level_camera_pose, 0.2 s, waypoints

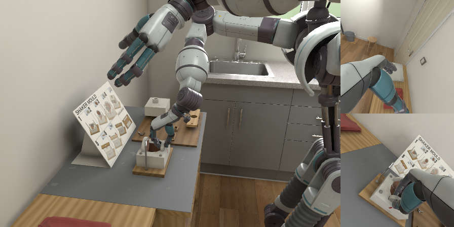R -28 683 1197, 3 99 13, -99 1 12, 8, tips 22 42 153, 30 71 154, 6 70 155. L -115 180 718, -76 63 20, 0 -30 96, 119, tips 21 14 152, 30 -130 154, 6 -130 154. Base. Camera 787, 0 41 91, 100 -1 0
R493671549503599513401501512008t500500500i500500500m500500500 L471545429424563520500470596119t500500500i500500500m500500500 B500500500

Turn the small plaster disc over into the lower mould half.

R493672549503599513401501512000t502518494i500489496m501491496
